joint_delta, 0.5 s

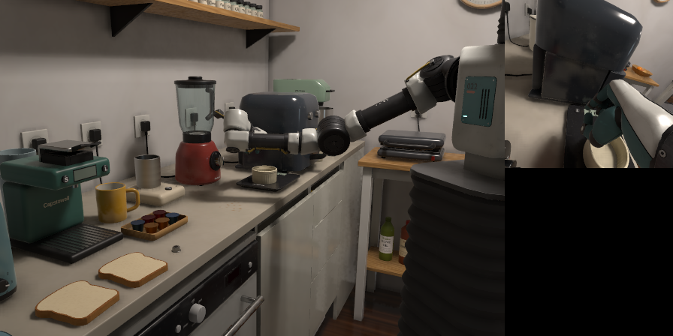R joints 48 32 40 -37 -109 123, 390 -669 111, -13 -45 -88, -85 -40 33, 3, tips 19 39 105, 15 68 129, 6 44 75, -10 41 66, -22 39 60. Torso joints 401. Camera 858 746 410, -30 -92 -23, -95 31 0

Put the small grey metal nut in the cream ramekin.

R500500500500500500567t496450519i501537495m500499500r500500500l500499500
